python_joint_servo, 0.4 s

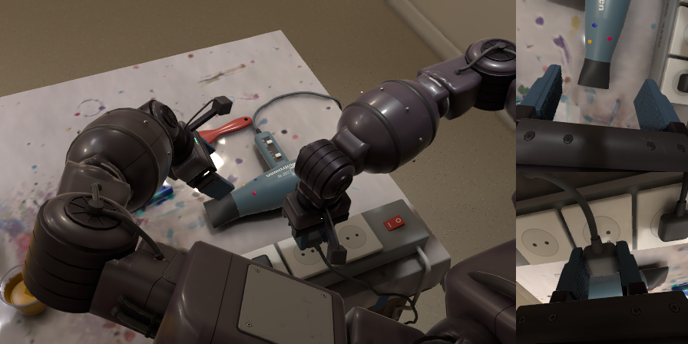R joints 117 21 -80 101 83 -86 -75, 528 165 114, 4 0 -100, 0 100 0, 33. L joints -52 134 65 92 145 -51 -80, 695 279 147, 0 -57 -82, -100 0 0, 84. Torso joints 110. Camera 46 494 936, 59 -28 -76, -40 -92 3
right.servo_j([2.035, 0.362, -1.395, 1.756, 1.448, -1.504, -1.302])
right.gripper.move(0.033)
left.servo_j([-0.910, 2.345, 1.136, 1.607, 2.528, -0.895, -1.390])
left.gripper.move(0.084)
torso.move(0.110)

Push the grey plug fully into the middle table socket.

right.servo_j([2.032, 0.360, -1.402, 1.756, 1.435, -1.498, -1.309])
right.gripper.move(0.023)
